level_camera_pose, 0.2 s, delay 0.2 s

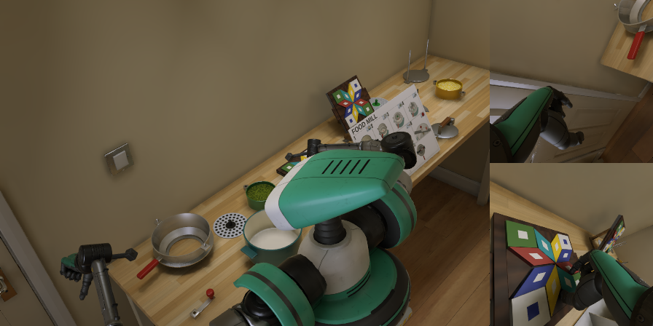R 168 1208 1530, 25 96 10, 5 -12 99, 24, tips 15 20 124, 15 73 125, 7 45 63, -10 43 56, -22 42 51. L -575 998 833, -40 89 -21, 47 0 -88, 36, tips 15 -12 124, 15 -81 126, 6 -44 74, -10 -40 66, -21 -39 60. Base. Camera 1245, -7 60 80, 99 12 0
R542802633525596510505488599024t500500500i500500500m500500500r500500500l500500500 L356750458460589479547500412036t500500500i500500500m500500500r500500500l500500500 B500500500

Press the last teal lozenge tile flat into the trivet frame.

R542797633525596510505488599026t500497500i500503500m500499510r500497509l501497507 Lt500501500l501500499
